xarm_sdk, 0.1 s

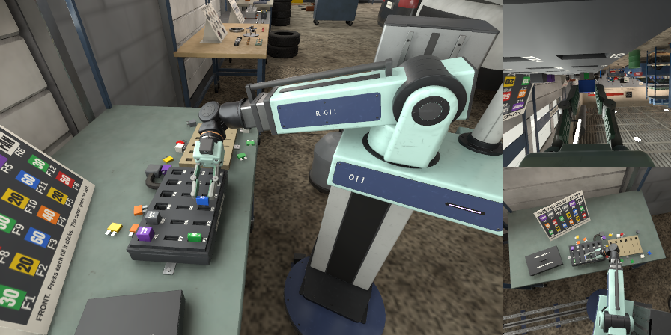R 290 -394 102, 84 35 -42, -38 92 0, 28. Base. Camera 646 -88 537, -71 -35 -62, -44 90 0
arm.set_servo_cartesian([289.9, -393.8, 102.3, 179.9, 65.2, -157.5])
arm.set_gripper_position(250)
base.move(0.0, 0.0, 0.0)

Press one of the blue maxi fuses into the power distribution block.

arm.set_servo_cartesian([289.5, -393.9, 92.1, 179.9, 65.2, -157.5])
arm.set_gripper_position(163)
base.move(0.2, 0.1, 0.0)
